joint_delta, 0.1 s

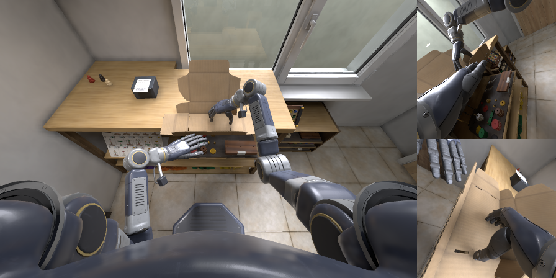R joints 2 42 -11 66 41 -90 -62, 561 -65 817, 2 -1 -100, 24 97 0, 83, tips 15 -2 124, 21 96 126, 4 96 125, -12 97 121, -28 96 107. L joints 19 -12 -9 116 49 -78 -65, 370 85 793, 19 -27 -94, -54 78 -33, 29, tips 56 -104 74, 27 -143 97, 4 -153 102, -19 -144 98, -40 -123 85. Torso joints 530. Base. Head 0 58. Camera 100 0 1377, 53 0 -85, 0 -100 0

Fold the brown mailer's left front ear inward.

R496501492484489496501501t500500500m502502502l500501499 L533559562475541382458499t500500500i500500500r500500499l500501500 B500500500 E499500
